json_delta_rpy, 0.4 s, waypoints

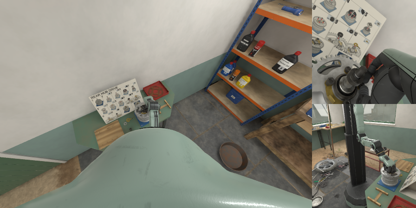R 604 45 142, 7 1 -100, 97 24 8, 0, tips 22 42 129, 25 69 132, 8 54 76, -14 51 68. Base. Head -3 58. Camera 99 -4 992, 53 -3 -85, -5 -100 0

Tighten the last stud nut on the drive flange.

{"arm": {"position": {"x": 2.4, "y": 1.0, "z": 1.9}, "rotation": {"roll": 0.3, "pitch": -0.3, "yaw": 26.8}, "grip": 0.05, "thumb": {"thumb_x": 0.2, "thumb_y": -4.3, "thumb_z": -0.1}, "index": {"index_x": -1.0, "index_y": 4.0, "index_z": -1.1}, "middle": {"middle_x": 0.0, "middle_y": 0.0, "middle_z": 7.0}, "ring": {"ring_x": 0.0, "ring_y": -2.0, "ring_z": 7.2}}}
